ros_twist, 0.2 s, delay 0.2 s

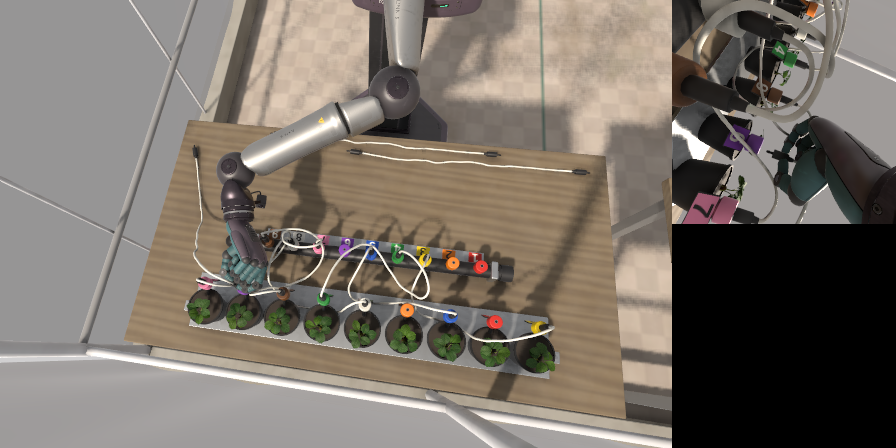R 783 -259 146, 87 -40 -30, 44 90 7, 0, tips 17 35 106, 20 56 108, 7 45 63, -10 43 56, -22 42 51. Base. Camera 865 16 909, -30 -11 -95, -15 99 -7

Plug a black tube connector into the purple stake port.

twist: {linear: {x: 0.000, y: 0.002, z: -0.016}, angular: {x: 0.09, y: -0.08, z: 0.00}}
gripper: {position: 0.000}
thumb: {thumb_x: 0.000, thumb_y: 0.000, thumb_z: 0.000}
index: {index_x: 0.000, index_y: 0.000, index_z: 0.000}
middle: {middle_x: 0.000, middle_y: 0.000, middle_z: 0.000}
ring: {ring_x: 0.000, ring_y: 0.000, ring_z: 0.000}
little: {little_x: 0.000, little_y: 0.000, little_z: 0.000}
cmd_vel: {linear: {x: 0.000, y: 0.000}, angular: {z: 0.00}}
